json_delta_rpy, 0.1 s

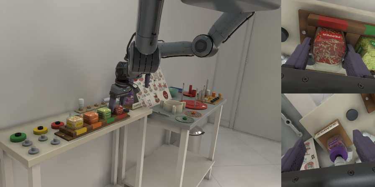R 574 -75 963, 0 0 -100, 0 100 0, 94. L 504 99 874, 19 8 -98, -39 92 0, 66. Base. Camera -434 572 1220, 81 -53 -24, -53 -84 7

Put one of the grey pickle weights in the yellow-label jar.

{"left": {"position": {"x": -0.8, "y": -0.6, "z": 5.0}, "grip": 0.75}}
